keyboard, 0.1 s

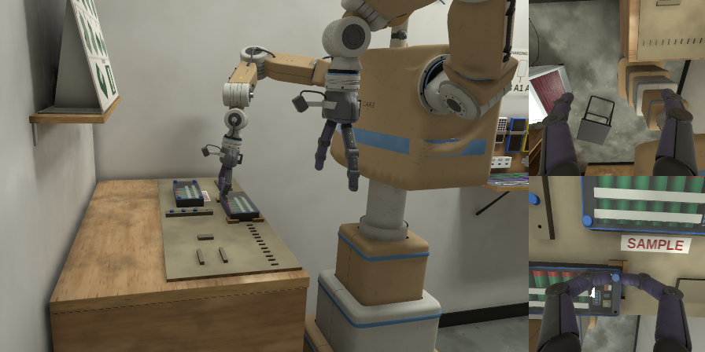R -117 382 1246, -17 98 -5, -27 0 96, 11, tips 0 -15 128, 0 12 127. L 137 180 750, 0 100 0, -26 0 96, 126, tips 0 75 146, 0 -74 147. Base. Camera 413, 1 25 97, 100 -4 0

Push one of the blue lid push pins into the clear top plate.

R> a1 r8 z3
